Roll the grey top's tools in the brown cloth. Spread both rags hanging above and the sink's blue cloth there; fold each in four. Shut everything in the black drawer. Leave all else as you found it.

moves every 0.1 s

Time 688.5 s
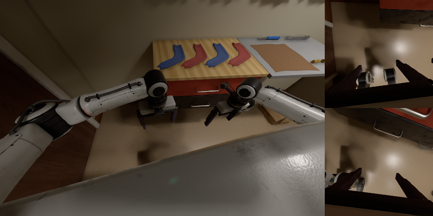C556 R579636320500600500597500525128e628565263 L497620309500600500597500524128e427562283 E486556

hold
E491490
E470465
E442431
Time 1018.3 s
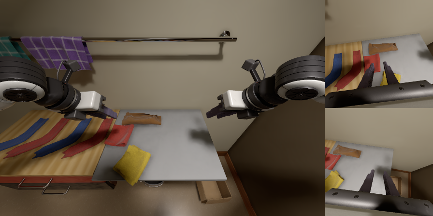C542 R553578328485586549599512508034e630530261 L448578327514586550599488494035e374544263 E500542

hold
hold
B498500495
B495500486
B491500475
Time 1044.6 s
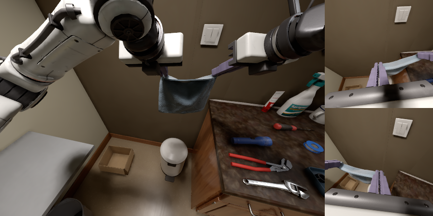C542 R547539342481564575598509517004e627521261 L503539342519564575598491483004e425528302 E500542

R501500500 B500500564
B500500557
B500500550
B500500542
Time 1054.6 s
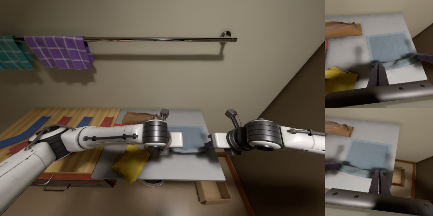C542 R554618314486591538599513506004e631544257 L510618315519591537598483491003e423570292 E500542

R501517483496501500500 L500517484496498501500
R500516483496501500500 L500517483496498501500
R500515481495501500500 L499516481495499501500e502506497
R500513481495500500500 L499513480495500502500
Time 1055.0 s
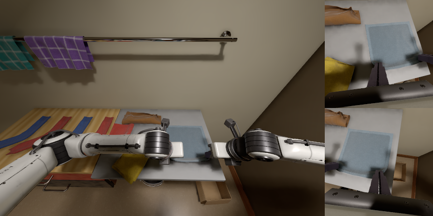C542 R554625306486594532599513503004e631546256 L510625307517593532599484494003e424574290 E500542

R500512481495500500500 L500511481495500502500
R500510483496500500500 L500510482496499502500
R500508486496500500500 L500508486497499501500
R499506489497500500500 L500506490497499501500
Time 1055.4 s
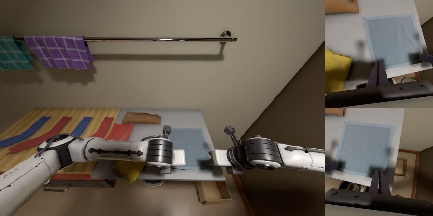C542 R554629300486595526599514503004e632547255 L510629300515595526599486495003e426576289 E500542

R499503494 L500503494
hold
L500500500
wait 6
R502500500500500500510 L499500500500500500510
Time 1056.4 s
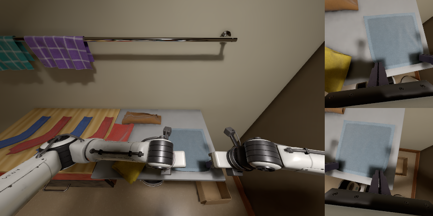C542 R554629299486596526599513503004e632547255 L510629299514596525599487496003e426577289 E500542

R504500500500500500518 L497500500500500500519
R504500500 L496499500
R504500500500501500528 L496499500500500500529
R505499500 L496500500
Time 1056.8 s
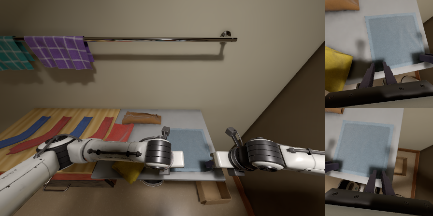C542 R556629299486596526599513502030e632547253 L508629299514596526599487495032e425577288 E500542

R504499500500500500504 L497499500
R503495500 L498495501
R502492501 L498492501
R502490501 L498490501
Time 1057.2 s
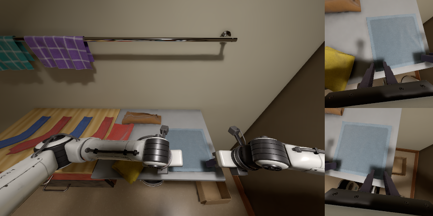C542 R557627299486596526599514502034e633546251 L507627299514596526599487495032e424576289 E500542

R502490502 L498490502
R501488505499500500500e499493503 L499489506499500500500
R500487509e498492506 L501487510
R499487512498500500500 L502487511498500500500
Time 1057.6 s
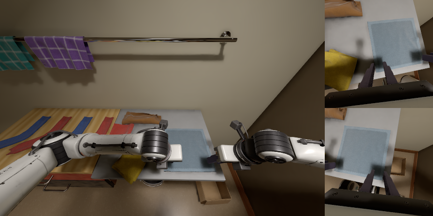C542 R558622301486596525599514502034e634543252 L507622302514596525599486495032e424573290 E500542

R500488512 L502487511
R500487511499500500500 L501487511499500500500
R500488510499500500500 L501488510499500500500
R500493506499500500500 L501493506
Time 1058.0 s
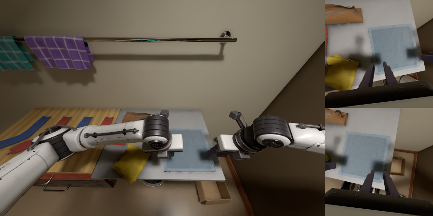C542 R558617306486596523599514502034e632541255 L507617306514596522599486496032e425570292 E500542

hold
hold
R500500500
R500500501 L500500501
R500499505499500500500 L500499505499500500500
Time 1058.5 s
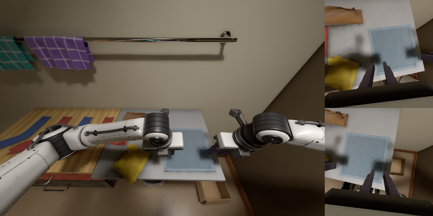C542 R558616307486596523599514502034e632541255 L508616307514596522599486496032e425570292 E500542

R500499510 L500499510
R501499515499500499500 L500499515499500501500
R501498518499500499500 L501498519498500501500
R501497521498500499500 L502497522498500501500e504491505
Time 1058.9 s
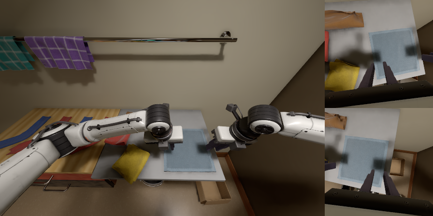C542 R558616313487597521599513502034e630541259 L508616313513597520599487496032e426568293 E500542

R501497524498500499497 L501497523498500501500e503491505
R501497525498500499500 L501498524e505492505
R501498524498500499500 L501498525499500501500
R501498524498500499500 L501498524498500501500
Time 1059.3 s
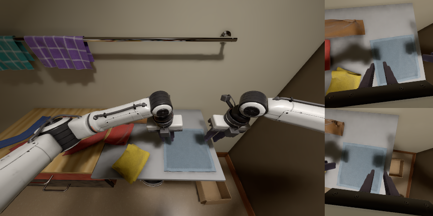C542 R558614323489598517599511501032e626541267 L508614324512598517599489496032e429564296 E500542

R501499524499500499500 L501499524498499501500
R501503523499501499500 L501502524498499501500
R500507522498501499500e487500516 L501506523498500501500
R500509522497500499500e486501516 L501509522498500501500
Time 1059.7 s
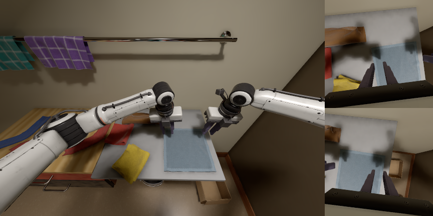C542 R559616334490599514599510500031e621542274 L509615335510599513600491497032e434562297 E500542

R501510522498500498500e485503516 L501511522498500501500
R501511521498500498500e485504515 L501511522499500501500
R500511521498500499500e485505514 L502511522499500501500
R500513519e486504513 L501512520499500501500
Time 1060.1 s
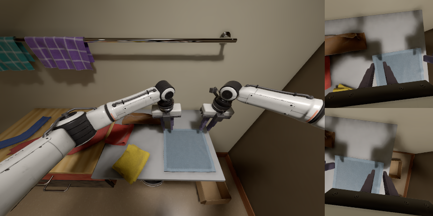C542 R559621343492599509600508500031e614544281 L509621344508599510600492498032e440560298 E500542

R501515516499500499500e488504510 L501514516499500501500
R500516510e491508506 L500516509
R500518503e495508503 L500518504
R500516501e498508500 L500517501
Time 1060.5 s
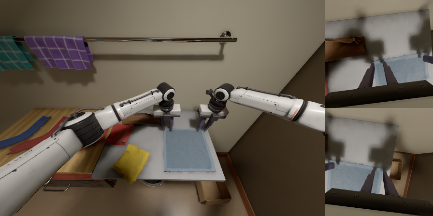C542 R559628348493599508600507500031e609546284 L509627349507599508600493498032e445561298 E500542

R500511501e499504500 L501512500
R500506500e500503499 L500506500
R500502500e500501500
hold
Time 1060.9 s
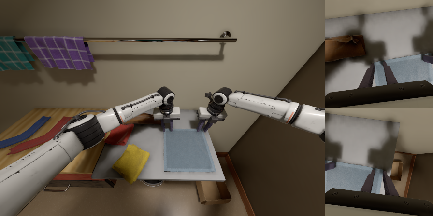C542 R559631348493599508600507500031e609548284 L509631349507599509600493498032e445563297 E500542

hold
hold
hold
R499501500 L500501500
R497501500 L499502501499499500500
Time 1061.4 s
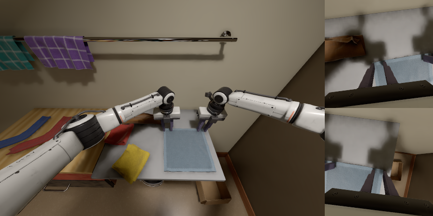C542 R559631348493599509600507500031e609547284 L509631349507599509600493498032e445563297 E500542

R496501500
R497501500500501500500 L500501500
R498501500
hold
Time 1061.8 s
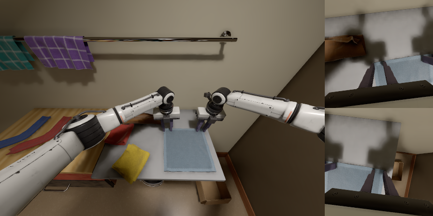C542 R557631348493599509600507499031e608548285 L509631349507599508600493499032e446563297 E500542

hold
hold
R500501500 L500501500
R500502500 L500502501
R500503501 L500503501
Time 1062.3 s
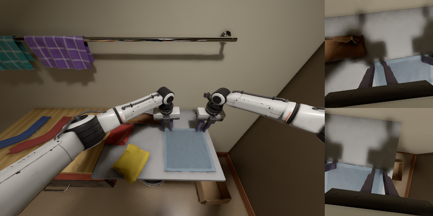C542 R557632348493599509600507499031e608548285 L509632349507599508600493499032e446563297 E500542

R500504501 L500504500
R500504500500500500496 L500505500500500500492
R499504500500500500494 L501505500
R499504500500500500494 L501506500500500500491
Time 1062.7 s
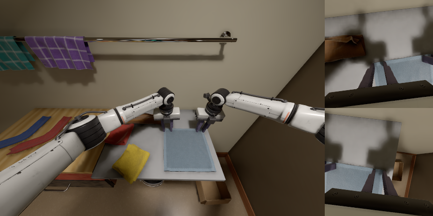C542 R557632349493599509600507499025e608548286 L509632350507599508600493499032e446563297 E500542

L501505500
hold
R500503500 L500504500500500499503
R499503500500500500494 L501504500500500499497
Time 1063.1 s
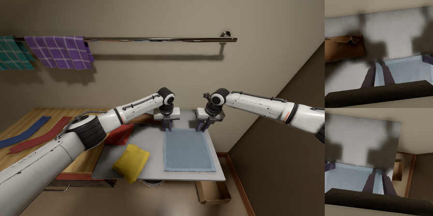C542 R557632349493599509600507499019e608548286 L509632350507599509600493498023e446563297 E500542

R498503500
R497503500500499500495 L502504500500500500490
R497503500 L503504500500500500490
R498503500500500501496 L503504500499499499490
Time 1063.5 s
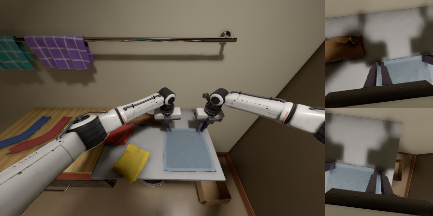C542 R557632349494599509600506499014e607548286 L510632350507599509600494498015e447563297 E500542

R497503500 L502503500499499499495
R497503500500500500497 L502504499500500500493
R497504500 L503504500500500500494
R497503500 L503504500500500500493
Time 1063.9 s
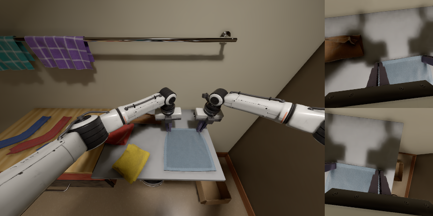C542 R556632349494599509600507499005e607548286 L511632350507599509600493499005e448563297 E500542

L502504500
R497504500 L502504499
L502504499
R498504499
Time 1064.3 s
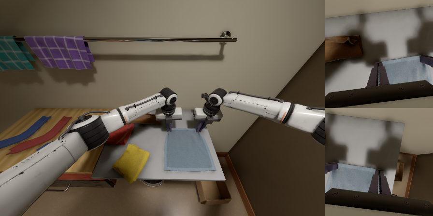C542 R555632349494599510600507499005e606549286 L512632350507599509600493499005e449563297 E500542

L501504500
hold
hold
hold
R499500499 L501500499
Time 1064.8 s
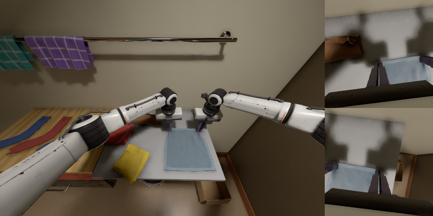C542 R555632349494599510600507499005e606549286 L512632350507599509600493499005e449563297 E500542

R500495499 L500495499
R500488499 L500489499
R500483499499500501500 L500483498500500499500
R499481498 L500481497
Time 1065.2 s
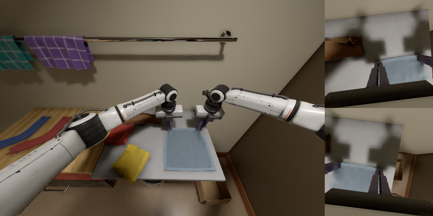C542 R555627348493599508600507499005e607547286 L512627349507599509600493499005e447562297 E500542

R499480497 L499480497
R500480493501500500500 L499480494
R500482489501500501500 L500482490501501499500
R500484487502500501500 L500484487502501499500
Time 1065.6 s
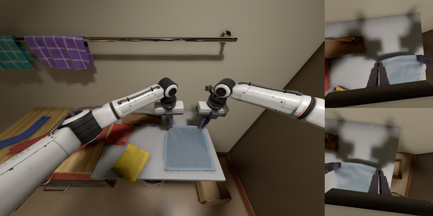C542 R554618344492599510600508499005e611543284 L512618345509599510600492498005e444560298 E500542

R500485486502499501500 L499486485502500499500
R499487484e512491490 L499487483502500499500
R499489483501500501500 L499489483
R499492482502500501500 L499492482501500499500e490499500
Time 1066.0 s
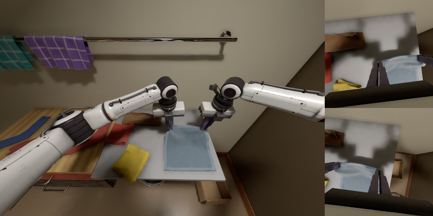C542 R554613337491599513600510500005e616540279 L512613338510599513600490498005e438560298 E500542

R500494480503500502500 L500494480502500499500
R499495479502500502500 L500495479503500499500
R499496479502500502500 L500496479502500499500
R499497480502499501500 L499497480502500499500
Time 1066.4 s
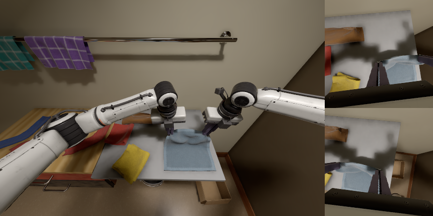C542 R554611328488598518599512501005e622540272 L511611329512598518599489497005e433561297 E500542

R499498480502499501500 L499499480502501499500
R499501480502500501500 L499502479502501500500
R500505480502500502500 L499505479502500500500
R500506480502500502500 L500506480502500499500
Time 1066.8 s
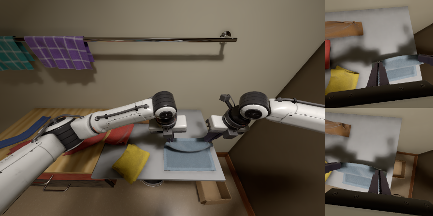C542 R554612319486597521599514502005e626540266 L511612320513597522599488496005e430564296 E500542

R499506479502500502500 L500506480502500499500
R499507480502499501500 L499506480502500499500
R500507481502499501500 L499507480502501499500
R500509482502500501500 L499510482502501499500
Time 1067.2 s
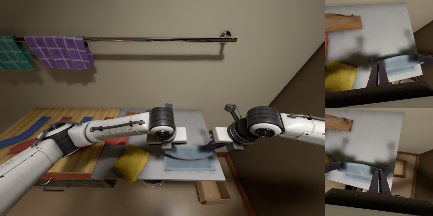C542 R553614310484596525599516503005e630542260 L511615311515596525599486495004e428568294 E500542

R499512482502500501500 L500512483502500499500e496506496
R499514484502499501500 L500514484502500499500
R500515485502499501500 L499514485
R500516486502500501500 L499516486501500500500
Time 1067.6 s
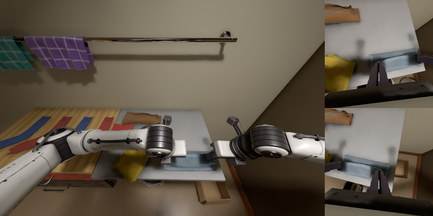C542 R553621303482594528598517504005e632544255 L510621304516595527599485495004e426572292 E500542

R500517488502500501500 L500517488502500500500
R500517491 L500517490
R499516493 L500516493501501499500
R500513495501500501500 L500513495
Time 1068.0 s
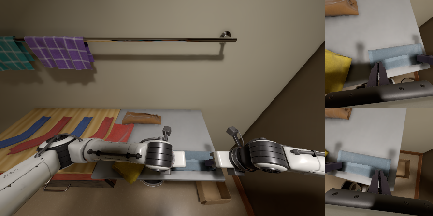C542 R553628299481594529598518505005e633547252 L510628300517594530599485494004e426576289 E500542

R500510496 L499510496
R500505498 L500505498
hold
R500501500
hold
R500500500 L500501500
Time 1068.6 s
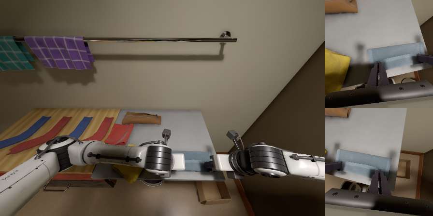C542 R553630299481593530598519505005e633548251 L510630299517594530599484494004e425578288 E500542

R500498502 L500499502501500500500
R500496504502499502500 L500496504
R500493506503499503500 L500493506502500500500
R501491507503499503500 L500491507503500499500
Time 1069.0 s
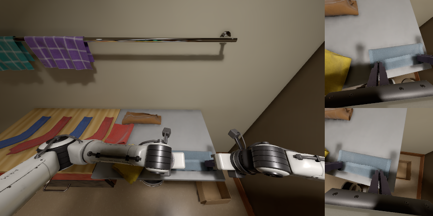C542 R553628300479592532598521506005e634547249 L510628301517594531599485493004e425577288 E500542

R500490508504498504500 L500490508504500499500
R500490508504498504500 L500490509505500499500
R501492509506499504500 L500492509506500500500
R500495510508499503500 L500495510508500500500
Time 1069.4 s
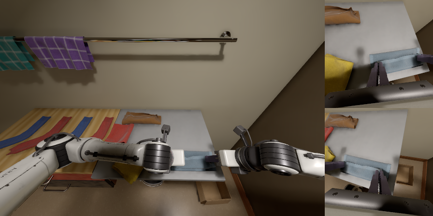C542 R553624304473588538596526510005e636544244 L510624304518591538598484492004e425575289 E500542

R500497510509498503500 L501497510509500500500
R500498510509498503500 L500498510509500500500e501497502
R501499510509499502500 L500499510509500500500e500497502
R500500509509499502500 L500500509509500500500
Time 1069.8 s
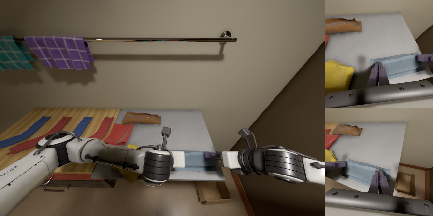C542 R553623308468581549595527516005e637544241 L510623309518585550598485490004e425574290 E500542

R500501506510499502500 L500501505509500500500
R501503503510500501500 L500502502510500500500
R501504500509500500500 L500504501509500500500
R500504499508500500500 L500505500508500499500
